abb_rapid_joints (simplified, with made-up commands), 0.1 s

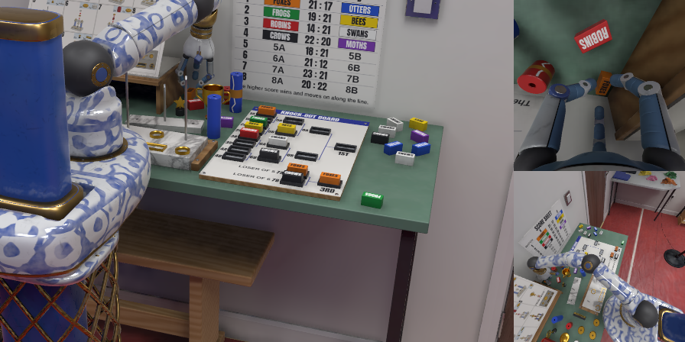R joints -154 -73 -124 55 -49 67 -61, 699 -6 52, 9 14 -99, 20 97 16, 45, tips 0 -14 147, 23 13 146, -44 25 146. Torso joints 585. Base. Camera -1264 -698 764, 88 22 -43, 26 -96 4
MoveAbsJ [-153.8,-72.6,-123.6,55.3,-49.0,67.3,-60.9], v10, fine, tool0;
g_MoveTo 44.6;
Set_thumb [0.0,-13.5,146.7];
Set_index [23.1,13.3,146.4];
Set_middle [-43.9,25.3,146.4];
Set_torso [584.7];
Set_base [0.0,0.0,0.0];

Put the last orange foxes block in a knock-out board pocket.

MoveAbsJ [-153.9,-73.1,-123.8,55.6,-49.3,66.5,-60.7], v60, fine, tool0;
Set_thumb [0.0,-14.2,146.9];
Set_index [22.8,13.1,146.2];
Set_middle [-43.1,24.8,146.4];
Set_base [0.1,0.0,0.0];
